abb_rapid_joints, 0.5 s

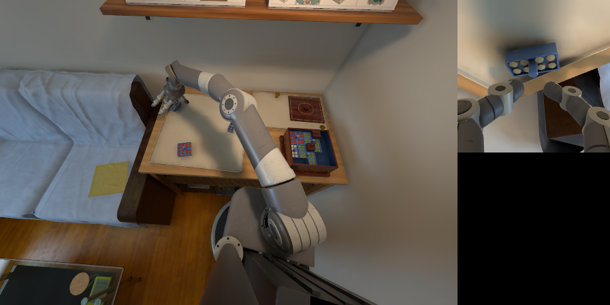R joints -33 75 46 42 -58 54 -102, 623 683 82, 20 44 -88, -87 50 5, 24, tips 0 -24 176, 30 124 157, 0 23 178, -30 121 161. Torso joints 699. Base. Camera 2 173 787, 44 11 -89, 24 -97 0
MoveAbsJ [-32.9,74.8,45.7,42.1,-58.0,53.9,-102.1], vmax, fine, tool0;
g_MoveTo 23.6;
Set_thumb [0.0,-24.2,175.5];
Set_index [30.3,124.5,157.2];
Set_middle [0.0,22.7,178.0];
Set_ring [-30.3,120.7,160.5];
Set_torso [698.7];
Set_base [0.0,0.0,0.0];

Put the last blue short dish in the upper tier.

MoveAbsJ [-34.1,76.6,46.1,38.5,-57.6,54.2,-104.5], vmax, fine, tool0;
g_MoveTo 23.7;
Set_thumb [0.0,-24.4,175.5];
Set_index [30.3,124.6,157.5];
Set_middle [0.0,22.8,177.9];
Set_ring [-30.3,125.3,156.0];
